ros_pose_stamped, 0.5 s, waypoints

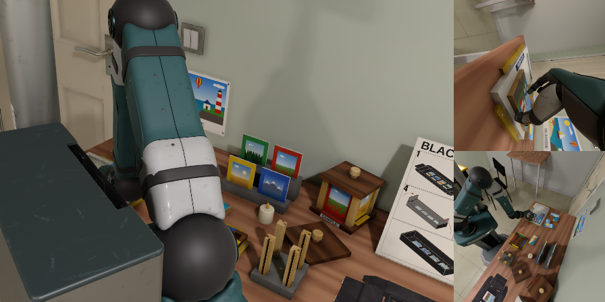R 198 524 37, 54 39 -75, -37 90 21, 34, tips 15 13 124, 15 79 126, 6 44 63. Base. Camera -171 -317 664, 57 67 -48, 80 -60 11
pose: {position: {x: 0.1982, y: 0.5241, z: 0.0369}, orientation: {x: -0.147, y: 0.924, z: 0.161, w: 0.315}}
gripper: {position: 0.0339}
thumb: {thumb_x: 0.0149, thumb_y: 0.0128, thumb_z: 0.1243}
index: {index_x: 0.0154, index_y: 0.0790, index_z: 0.1259}
middle: {middle_x: 0.0064, middle_y: 0.0444, middle_z: 0.0632}
base: {forward: 0.0000, left: 0.0000, turn_left: 0.000}

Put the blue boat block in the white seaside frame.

pose: {position: {x: 0.2266, y: 0.5824, z: 0.0775}, orientation: {x: -0.147, y: 0.924, z: 0.161, w: 0.315}}
gripper: {position: 0.0407}
thumb: {thumb_x: 0.0157, thumb_y: 0.0091, thumb_z: 0.1244}
index: {index_x: 0.0154, index_y: 0.0850, index_z: 0.1259}
middle: {middle_x: 0.0063, middle_y: 0.0434, middle_z: 0.0736}
base: {forward: 0.0000, left: 0.0000, turn_left: 0.001}
